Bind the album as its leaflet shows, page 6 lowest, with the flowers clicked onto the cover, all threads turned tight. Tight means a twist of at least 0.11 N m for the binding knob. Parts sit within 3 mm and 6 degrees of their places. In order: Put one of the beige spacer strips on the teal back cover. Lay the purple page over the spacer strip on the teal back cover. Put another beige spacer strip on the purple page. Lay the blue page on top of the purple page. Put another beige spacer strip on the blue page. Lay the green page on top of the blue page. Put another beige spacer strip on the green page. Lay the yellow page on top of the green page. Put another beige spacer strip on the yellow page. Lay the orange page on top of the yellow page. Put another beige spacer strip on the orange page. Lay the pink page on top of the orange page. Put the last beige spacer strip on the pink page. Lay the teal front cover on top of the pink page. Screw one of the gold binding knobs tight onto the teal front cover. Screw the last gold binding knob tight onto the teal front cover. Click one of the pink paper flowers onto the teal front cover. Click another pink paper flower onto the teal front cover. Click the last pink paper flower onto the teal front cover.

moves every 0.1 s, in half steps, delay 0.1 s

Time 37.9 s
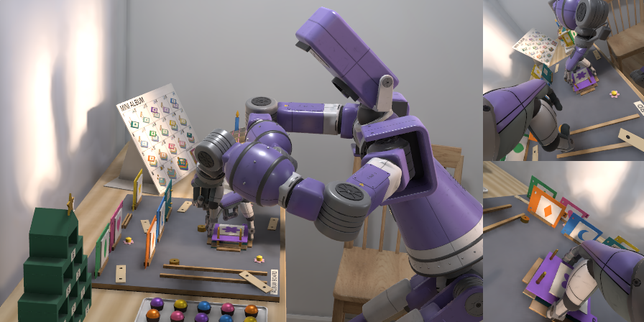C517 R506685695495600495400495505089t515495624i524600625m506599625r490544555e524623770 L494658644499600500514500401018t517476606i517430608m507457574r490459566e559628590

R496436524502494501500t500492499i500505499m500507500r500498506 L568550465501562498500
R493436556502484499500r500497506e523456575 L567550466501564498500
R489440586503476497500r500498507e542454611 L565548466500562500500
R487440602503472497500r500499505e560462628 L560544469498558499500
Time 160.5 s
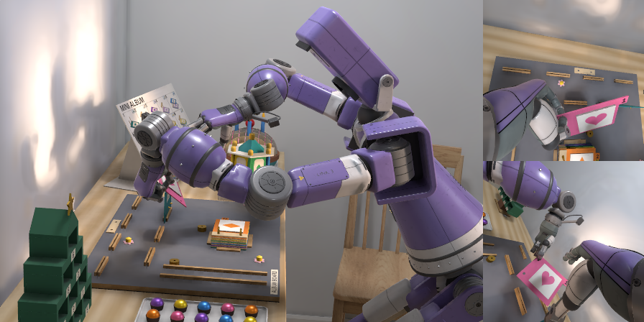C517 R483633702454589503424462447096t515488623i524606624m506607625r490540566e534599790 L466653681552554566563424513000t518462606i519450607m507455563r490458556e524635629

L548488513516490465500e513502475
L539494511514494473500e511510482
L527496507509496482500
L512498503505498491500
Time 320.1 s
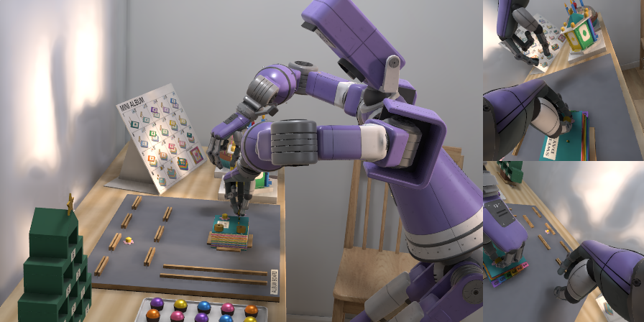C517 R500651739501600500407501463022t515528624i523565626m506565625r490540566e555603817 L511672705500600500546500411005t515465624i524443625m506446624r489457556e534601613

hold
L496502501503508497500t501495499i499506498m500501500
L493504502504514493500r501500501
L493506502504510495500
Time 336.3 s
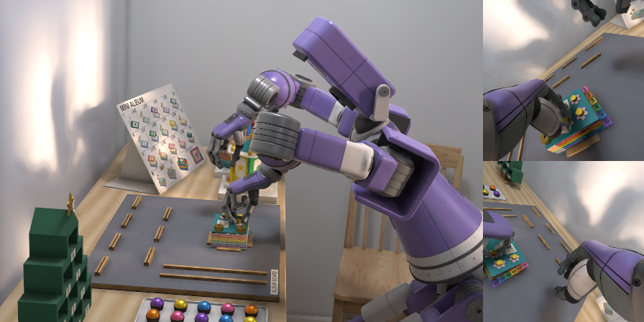C517 R500651739500600500407500463022t515528624i523565626m506565625r490540566e553614817 L510675698493600495600507500007t515465624i524445626m506440626r490457556e525603630

hold
Lt500497499i500502499m500502499
L498502499t500500501i500499500m500499500r500500499
Lt500501500
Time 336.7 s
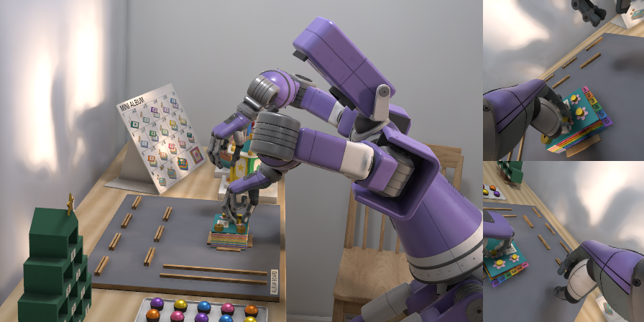C517 R500651739500600500407500463022t515528624i523565626m506565625r490540566e553614817 L510675698493600495600507500008t514465624i524445626m506440626r490457557e525603630

L500504500t500502500i500498500m500498500
L500496500t500503500i500498500m500497500
L500482500t500504500i500496500m500496500
L494464490500506500500t500506500i500491500m500495500r500502504
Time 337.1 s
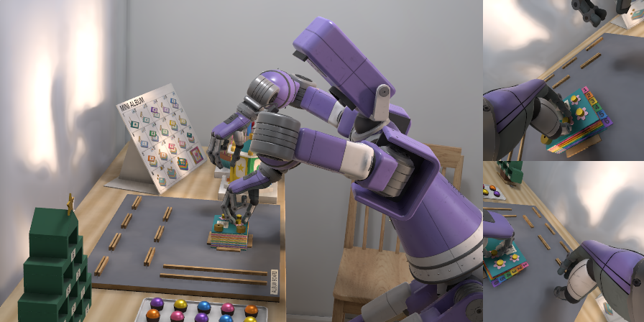C517 R500651739500600500407500463022t515528624i523565626m506565625r490540566e553614817 L510675698493600495600507500013t514468624i524442626m506437626r490457556e525603630

L485452473501516498500t501504500r500503506
L470448450501532496500m500499499r500503507e563508391
L453454423499548496500i499499500r500501506e590536361
L444462408500556494500
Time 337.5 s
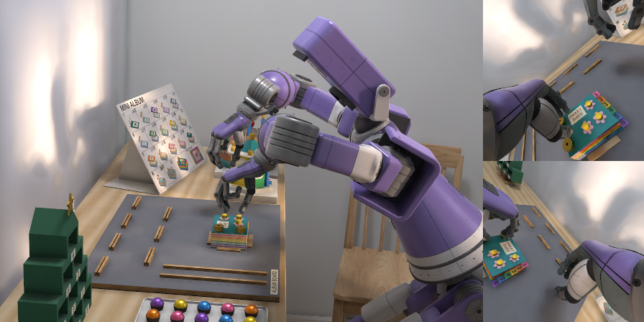C517 R500651739500600500407500463022t515528624i523565626m506565625r490540566e553614817 L506665690494600496598505483023t515472624i524434626m506434625r490460562e533601617

L443464406500558494500r500499503
L442462408501558496500
L444464410501556496500e551538458
L445466412499554498500
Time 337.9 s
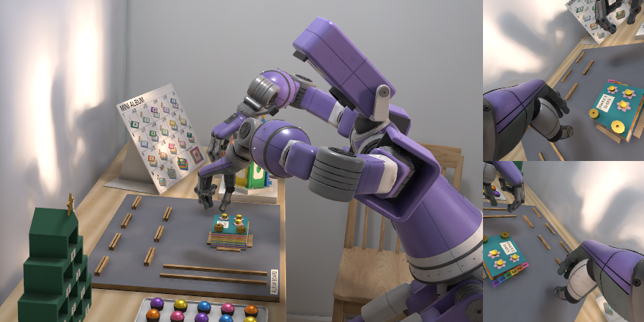C517 R500651739500600500407500463022t515528624i523565626m506565625r490540566e553614817 L493657670497600499583502444023t515472624i523434626m506434625r490460566e553610594

L451470420499550498500
L462474436499544498500
L467478447501536498500
L478486467501524498500
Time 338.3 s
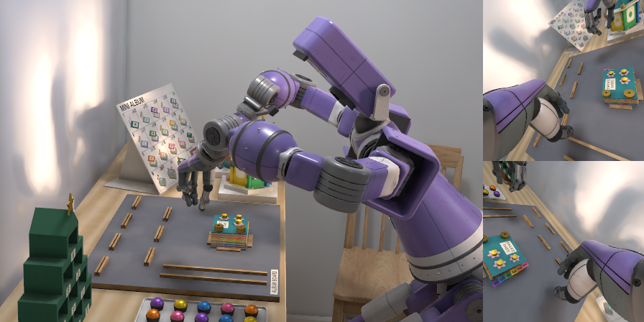C517 R500651739500600500407500463022t515528624i523565626m506565625r490540566e553614817 L484650654499600500559500419023t515472624i523434626m506434625r490459566e556614591

L490494485
L499498498498504499500
hold
hold
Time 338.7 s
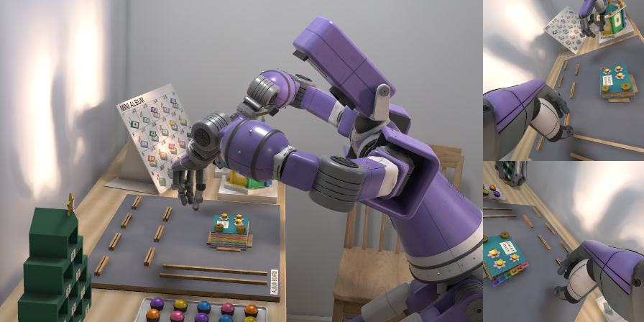C517 R500651739500600500407500463022t515528624i523565626m506565625r490540566e553614817 L481649651500600500552500415023t515472624i523434626m506434625r490459566e554615593

hold
hold
hold
hold
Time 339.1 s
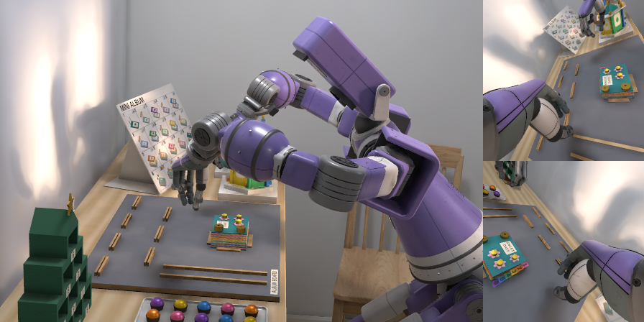C517 R500651739500600500407500463022t515528624i523565626m506565625r490540566e553614817 L481649651500600500553500415023t515472624i523434626m506434625r490459566e554615593

hold
hold
hold
hold
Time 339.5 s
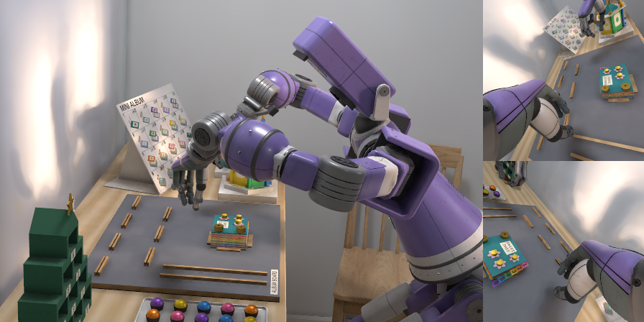C517 R500651739500600500407500463022t515528624i523565626m506565625r490540566e553614817 L481649651500600500553500415023t515472624i523434626m506434625r490459566e554614593

done
